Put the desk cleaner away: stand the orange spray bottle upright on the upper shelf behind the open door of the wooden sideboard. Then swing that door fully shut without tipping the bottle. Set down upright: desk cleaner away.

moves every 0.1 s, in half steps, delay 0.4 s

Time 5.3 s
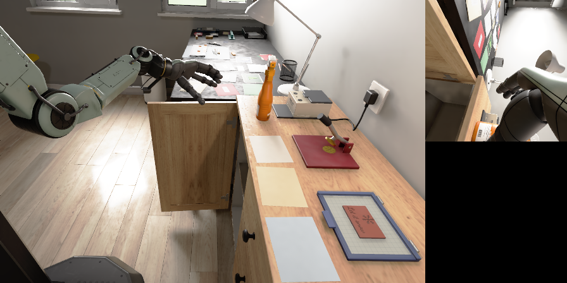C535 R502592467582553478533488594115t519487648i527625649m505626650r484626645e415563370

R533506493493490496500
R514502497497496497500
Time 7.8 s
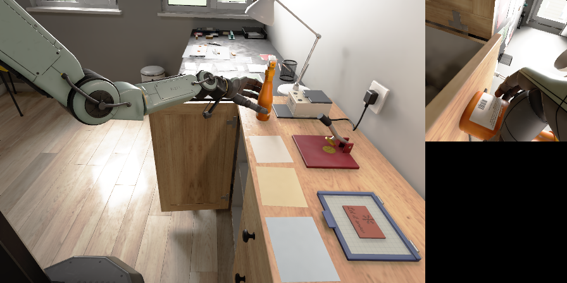C535 R549598459592538490511500599094t520500648i527613650m505613650r484613645e437556373

Rt500505500i500494500m500495500r500495500
Rt499500500i500499500m500495500r500495500
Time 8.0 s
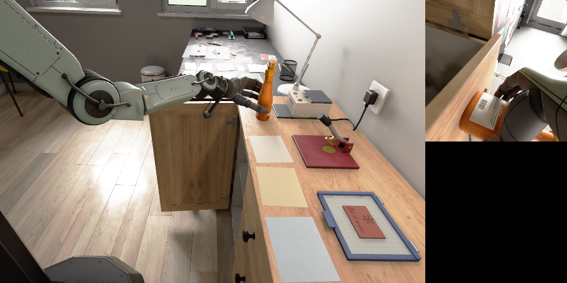C535 R550598459592538490511500599085t520504649i527608650m505609650r484609645e437556373

Rt500501500i500499500m499500500r500495500
Rt500511500i500494500m500498500
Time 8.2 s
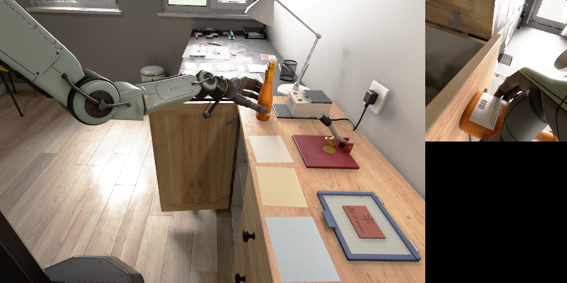C535 R549598459592538490511500599079t520507649i527605650m505605650r484605645e437556373

Rt501522499i500488500m500496499r500498500
Rt501529497i500485499m500493499r500497500
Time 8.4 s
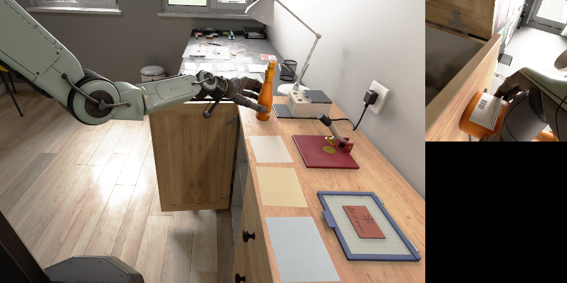C535 R550598459592538490511500599077t520508649i527604650m505604650r484603645e437556373

hold
Rt501528497i500484499m500492499r500496500
hold
